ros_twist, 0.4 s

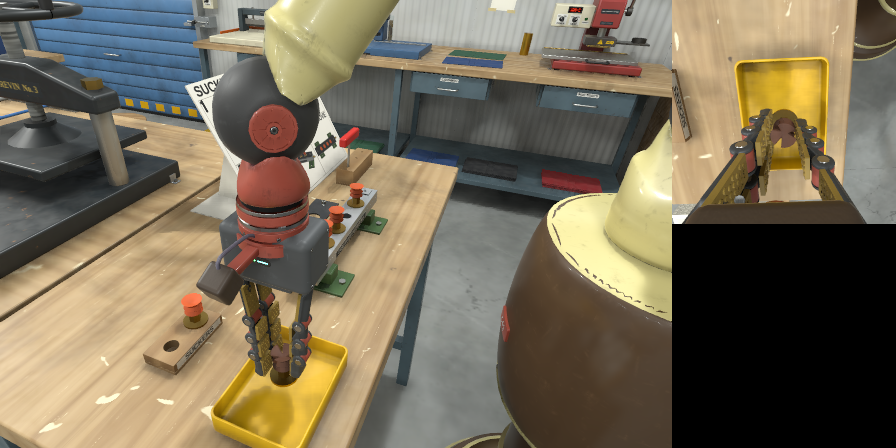R 494 254 71, 0 0 -100, -99 15 0, 24. Camera 368 554 445, 19 -83 -53, -97 -24 2

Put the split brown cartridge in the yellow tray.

twist: {linear: {x: -0.001, y: -0.002, z: -0.041}, angular: {x: 0.00, y: 0.00, z: 0.00}}
gripper: {position: 0.046}
